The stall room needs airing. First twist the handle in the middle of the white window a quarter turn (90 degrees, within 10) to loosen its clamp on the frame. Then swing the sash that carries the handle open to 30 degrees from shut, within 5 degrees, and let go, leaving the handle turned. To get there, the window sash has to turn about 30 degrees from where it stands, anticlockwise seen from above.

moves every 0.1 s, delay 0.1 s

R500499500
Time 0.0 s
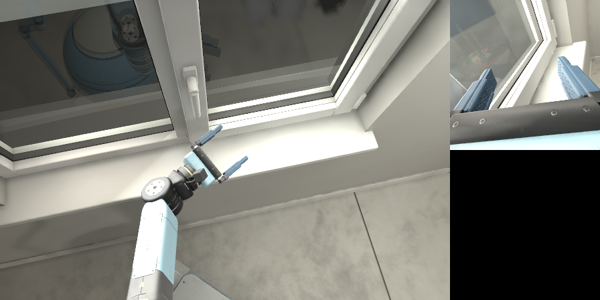C571 R508735338575507566564522426094e470681200

R499496499502498504500
R498492497506496510500
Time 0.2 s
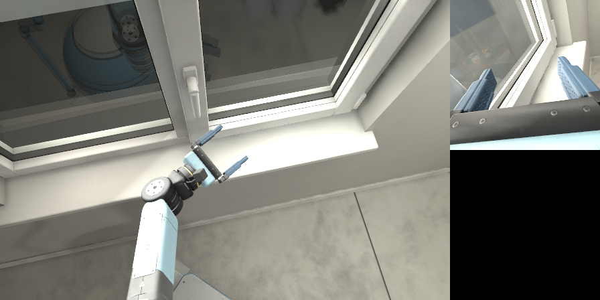C571 R508735339574508567564523427094e470681199

R497485493510493519500
R496480492513491528500
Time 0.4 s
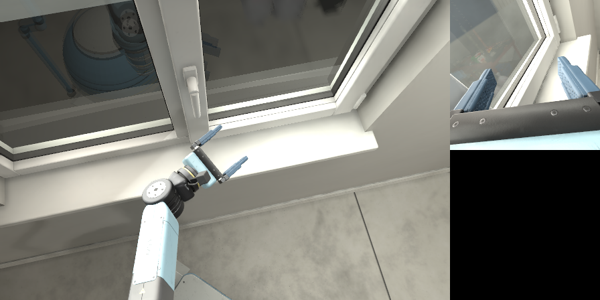C571 R508733337569512571563536432094e470682193

R495475490515490534500
R494474490514491536500
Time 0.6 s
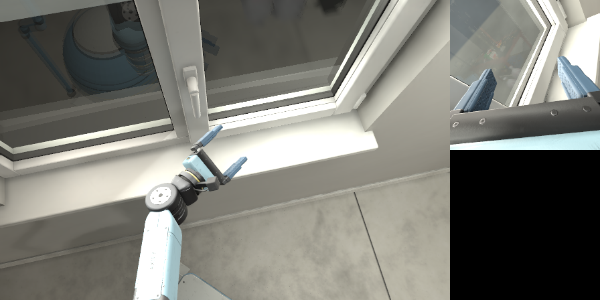C571 R507728335560520577556558441094e471683184

R494473489512492536500e512510462
R494474490510493536500e520510468
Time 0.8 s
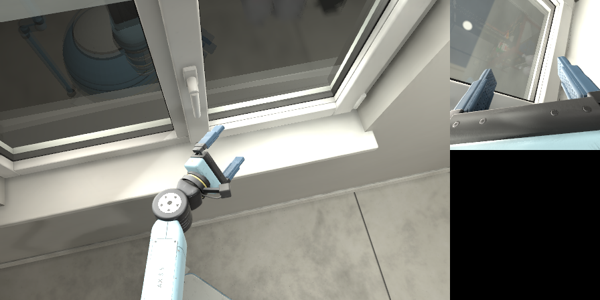C571 R506722333549528582542576450094e473685176

R495475491507495535500e530510475
R494476492505496534500e540510481
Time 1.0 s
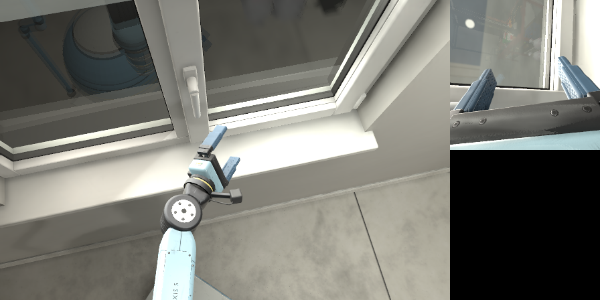C571 R505717331538534586522587455094e479687170

R494477492504497533500e548511485
R494478492502497533500e550512491
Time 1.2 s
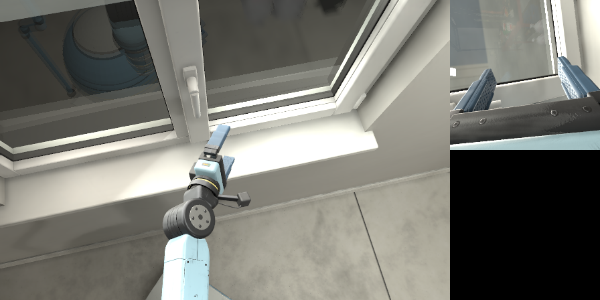C571 R503712330527539588502591459094e489690167

R493478492500498534500e549512496
R492476493498499536500
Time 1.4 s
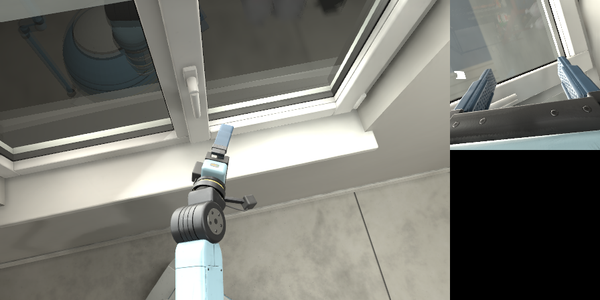C571 R502708328516545588480589459094e499692166

R491475494496500538500
R491475496494501539500
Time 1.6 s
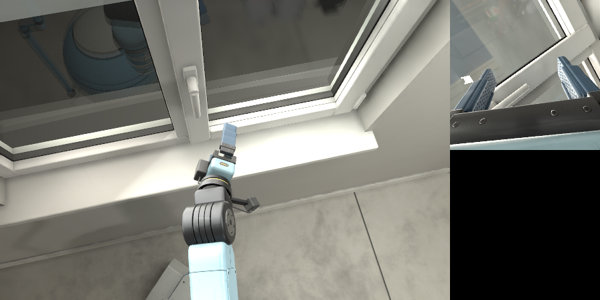C571 R500703327503550587457579456094e507694167

R490476498491501539500
R488478503489502539500
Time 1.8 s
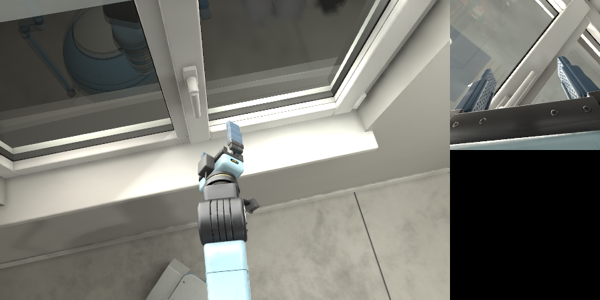C571 R498698326489554583436561452094e513695170

R487480507487503538500
R486484513486503533500e509494532
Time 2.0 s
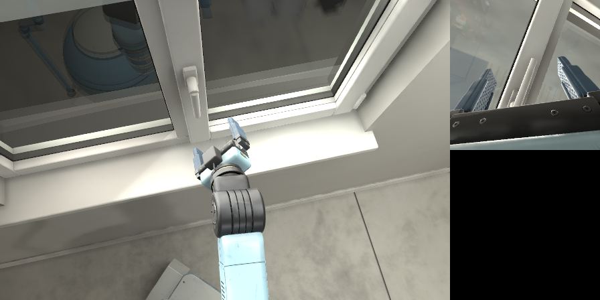C571 R496694328475557579421536449094e515694176

R488490517487502528500e505493533
R489496519490501520500e500493529
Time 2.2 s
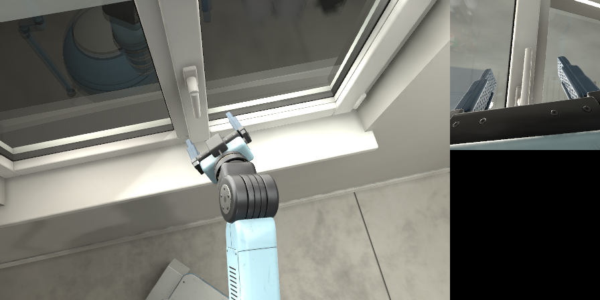C571 R493692331464558573415513448094e516693183

R491498517494501512500e497494523
R494500512497501506500
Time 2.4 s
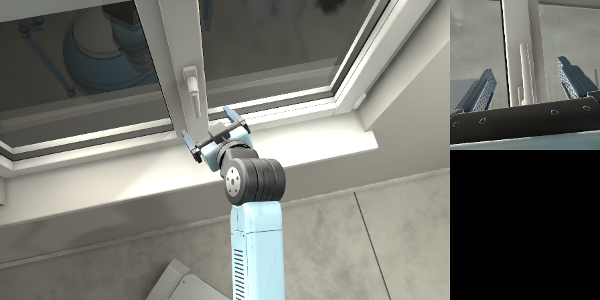C571 R491692335459558570414502449094e515691188

hold
R500499500
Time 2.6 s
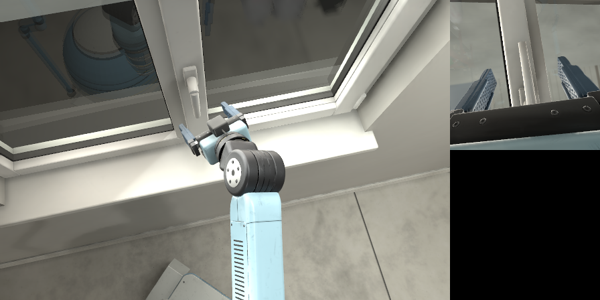C571 R491692336458558570414500449094e515691189

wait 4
R499498499
hold
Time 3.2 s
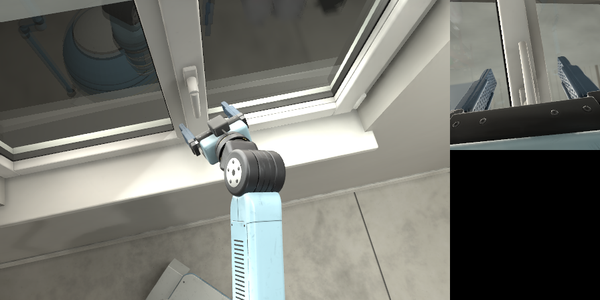C571 R491692336458558570414500449094e515691189

hold
R499499501500500500460
R495503507500500500460
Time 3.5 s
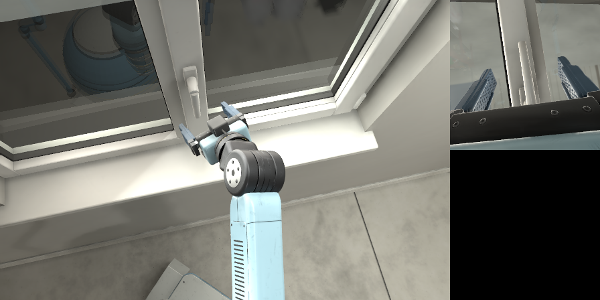C571 R491692336458558570414500449094e515691189

R491509514500500500460
R489514519
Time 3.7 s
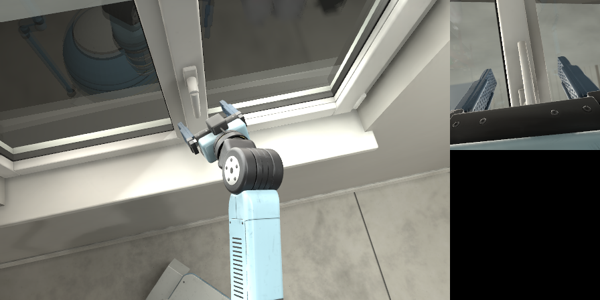C571 R489694339458558570414500449094e514690191

R489515519
R489513518
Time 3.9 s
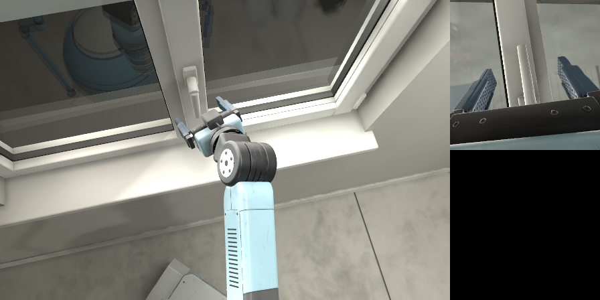C571 R487696342458558570414500449094e513690193

R491509514
R495506509500500500460
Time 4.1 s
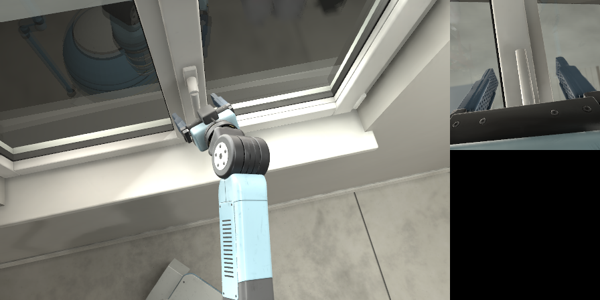C571 R485700347458558570414500449080e511688197

R496503504500500500460
R499501502500500499460
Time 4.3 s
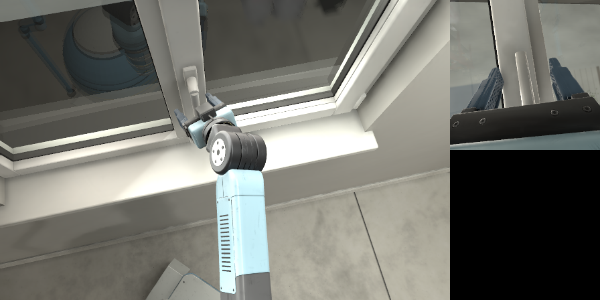C571 R484701348458558570414500449062e511688198

R502499500501500497460
R506499501502500493460
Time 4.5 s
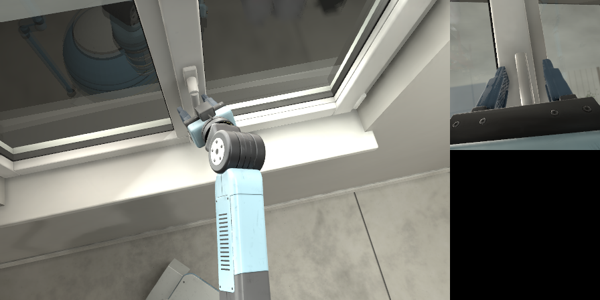C571 R484701348459559570414502449044e510688198

R511498501503500488460
R515497503504500481465
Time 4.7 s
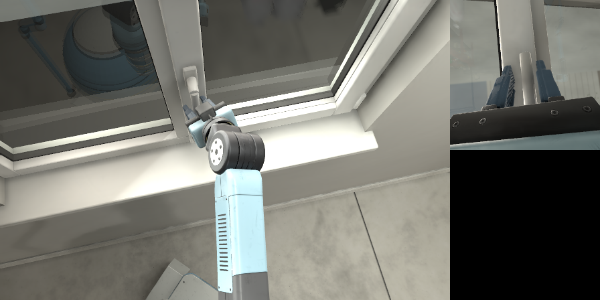C571 R485701348464560571415509448028e509687198

R523495505505501476500
R531492507506501474500
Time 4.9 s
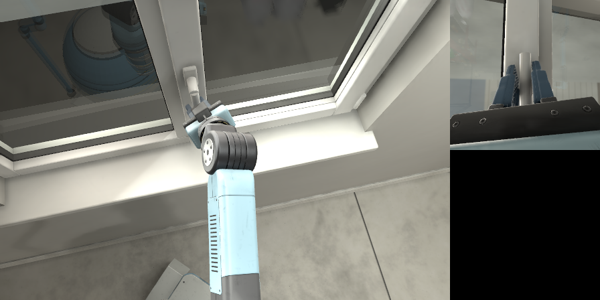C571 R488701349473564572418524448022e505686198

R530489507507501472500
R529485507508501471500
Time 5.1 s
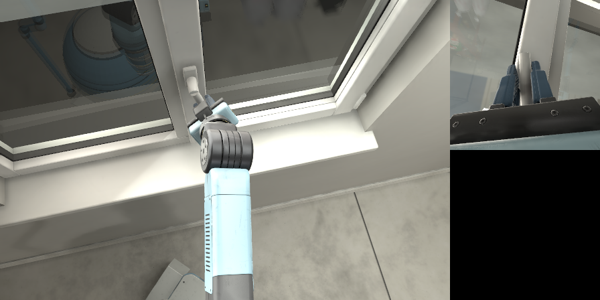C571 R493700350484565574424539449022e502685198

R527483507509501471500e487497496
R525480506509501471500e488498496
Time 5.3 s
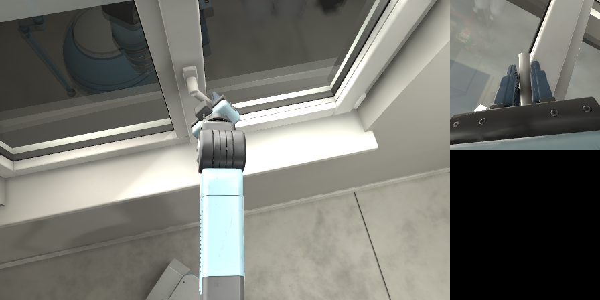C571 R497698351496564577432555451021e499685197

R523477506509501471500
R521475505509501471500
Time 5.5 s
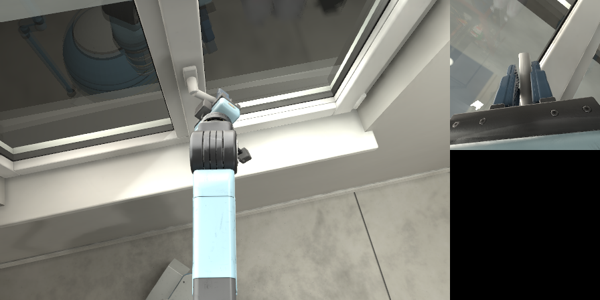C571 R501695352507560580444569454021e496684196

R519473505509500471500
R516471504509500471500
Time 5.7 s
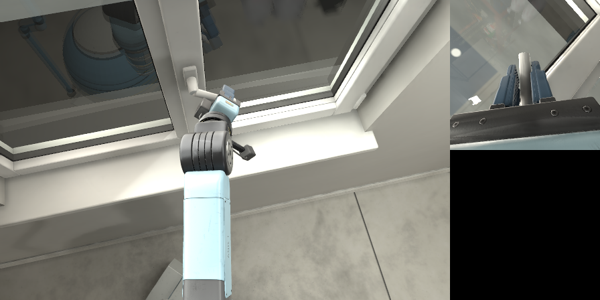C571 R504692352518554582458580457021e494684195

R514469504509500471500
R511468503509499471500
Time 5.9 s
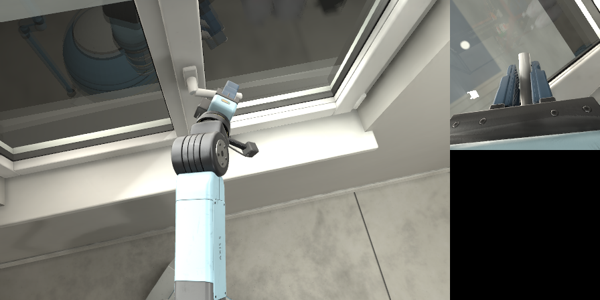C571 R507688353528546584474588461021e491683195

R508468503508499472500
R505469502508499474500
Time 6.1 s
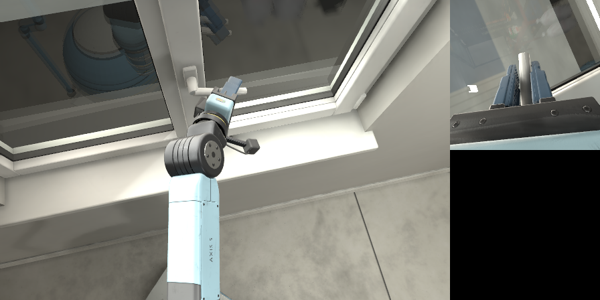C571 R508683353535537586491593464021e488683194

R502471501507499477500
R500475501506499481500
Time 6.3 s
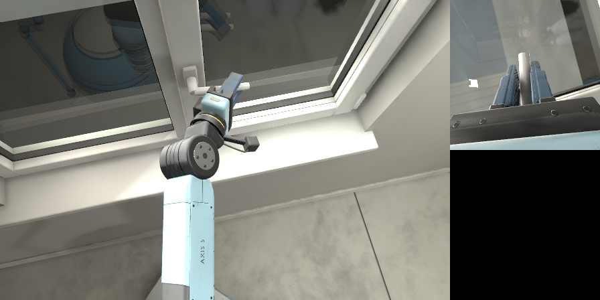C571 R509680354540528587505594468021e486683193

R498473500505499485500
R497478500504499491500e500500498
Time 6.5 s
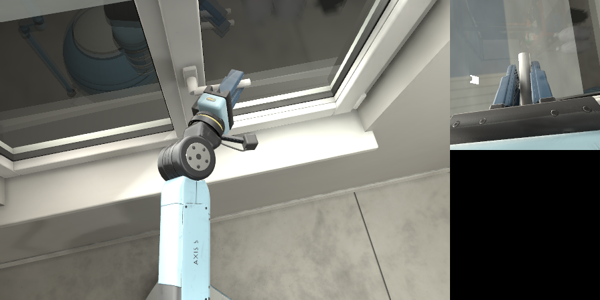C571 R510677354543522588514594469021e485683192

hold
hold
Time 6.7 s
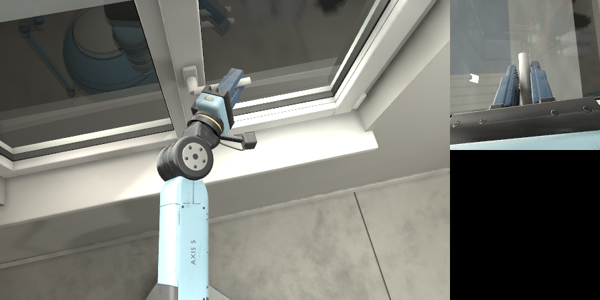C571 R510677354543522588515594469021e486683192

hold
R499484492503496498500
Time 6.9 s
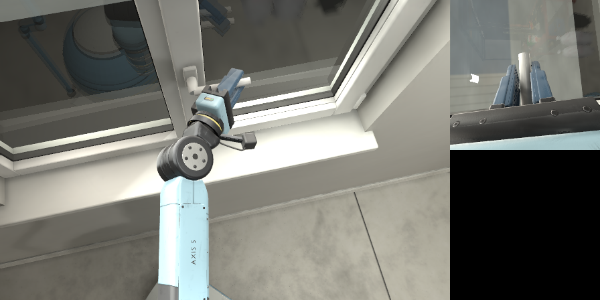C571 R510677354543522588515594469021e486683192

R502485484503494499500
R508487469503490501500
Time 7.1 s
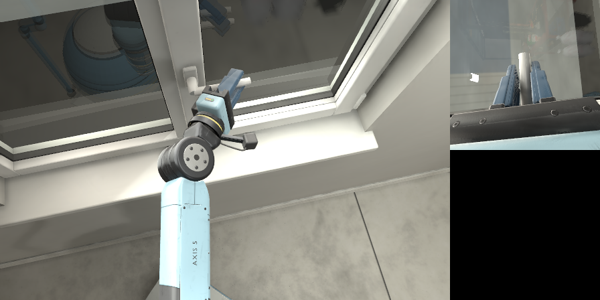C571 R510677353541522589516594470022e486683192

R513488457502487503500
R518490452501486504500e563527454
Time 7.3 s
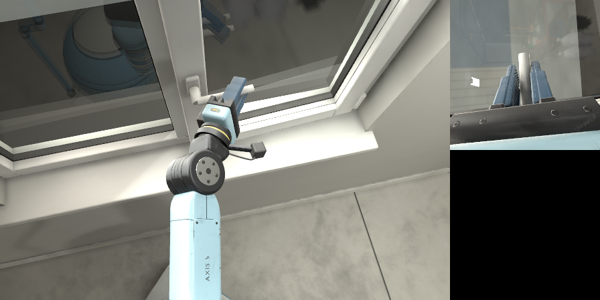C571 R513677344532522592517594472021e496687181

R520492454500486505500
R521491458500486504500
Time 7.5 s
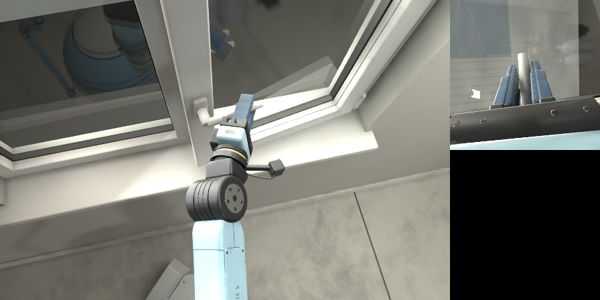C571 R516677337524523594517595473021e503690176

R522491459500487503500
R525492461501487502500
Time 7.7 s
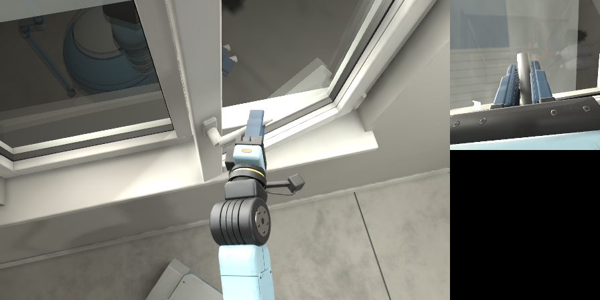C571 R521677329514524596518595473021e518698169

R526492462501487501500e568551487
R525492467501488501500
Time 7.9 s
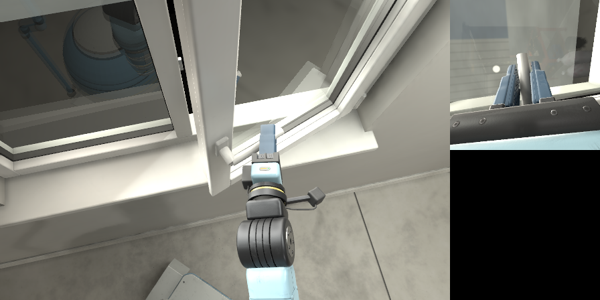C571 R527677319503525597521595475021e539712164

R522492473501490501500
R516492482501493501500
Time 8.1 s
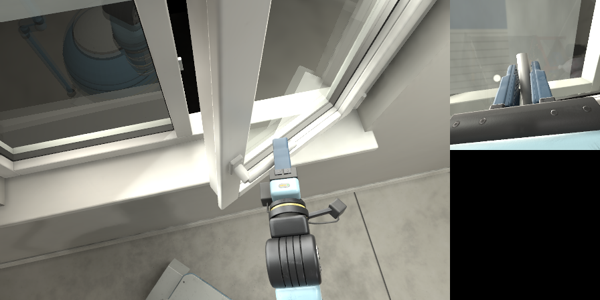C571 R532677314495525597523595477021e550721163

R511492488501495501500
R505493494
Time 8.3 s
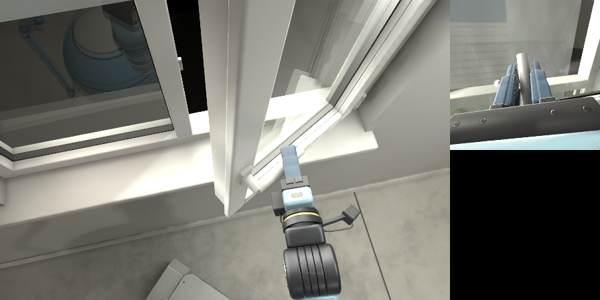C571 R535677311492525596524595478021e554725164

R502493497
hold
